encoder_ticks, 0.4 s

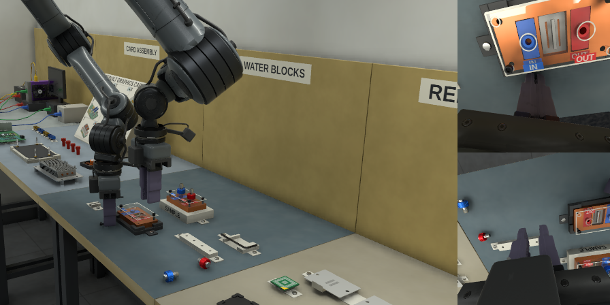R joints 29 35 -74 109 -81 -52 -27, 247 -134 126, -1 0 -100, 0 100 0, 18. L joints 40 16 -105 84 -51 -44 -52, 229 40 13, 0 0 -100, -36 -93 0, 3. Torso joints 646. Base. Camera -278 -1084 505, 59 76 -25, 79 -61 3
2374,2449,1206,3294,1122,1453,1739,18,2499,2228,850,3002,1465,1544,1451,3,646,0,0,2048

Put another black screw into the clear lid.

2374,2449,1206,3293,1122,1453,1739,18,2497,2263,871,3060,1465,1524,1497,0,646,0,0,2048
